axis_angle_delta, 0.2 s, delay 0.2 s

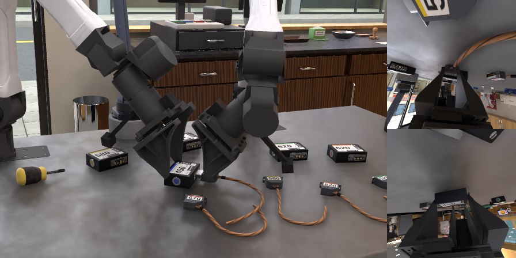R 281 2 26, 43 51 -74, -77 64 0, 70. L 325 71 20, -43 -50 -75, 77 -64 -1, 30. Camera 1070 -301 385, -87 38 -32, 39 92 3

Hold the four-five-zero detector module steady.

right position: 0.0 0.0 0.0; rotation: -0.43 -0.52 0.74 0.1; gripper: 6.5
left position: -0.2 -0.2 0.0; rotation: 0.51 0.47 0.72 0.4; gripper: 2.5
